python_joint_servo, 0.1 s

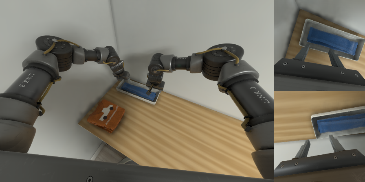R joints 92 4 -111 81 -72 -15 4, 612 -88 153, 33 -12 -94, 28 96 -3, 66. L joints 94 16 -119 72 -48 -1 -47, 690 151 151, 33 -13 -94, -29 -96 3, 66. Torso joints 774. Base. Head 5 50. Camera 127 7 705, 64 5 -77, 9 -100 0
right.servo_j([1.612, 0.076, -1.943, 1.412, -1.259, -0.259, 0.062])
right.gripper.move(0.066)
left.servo_j([1.643, 0.278, -2.075, 1.258, -0.841, -0.010, -0.816])
left.gripper.move(0.066)
torso.move(0.774)
base.move(0.000, 0.000, 0.000)
head.move(0.086, 0.874)

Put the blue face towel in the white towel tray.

right.servo_j([1.667, 0.115, -1.982, 1.541, -1.256, -0.230, 0.127])
left.servo_j([1.672, 0.292, -2.049, 1.366, -0.895, -0.048, -0.719])
torso.move(0.778)
head.move(0.087, 0.873)
